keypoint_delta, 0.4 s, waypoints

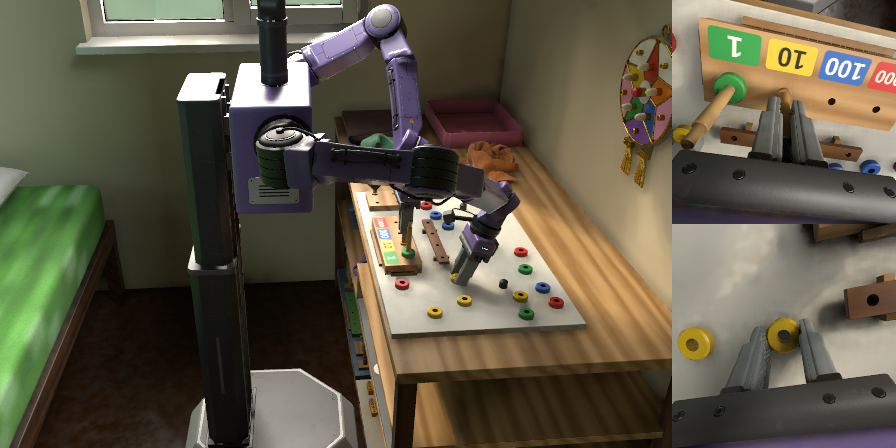R 297 889 1364, -34 94 -3, -8 0 100, 32. L 175 827 1491, 0 100 0, -9 0 100, 11. Base. Camera 920, 0 48 88, 100 0 0

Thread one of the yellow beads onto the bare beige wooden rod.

R500499500497500532503500468 L500504500501499489499499511
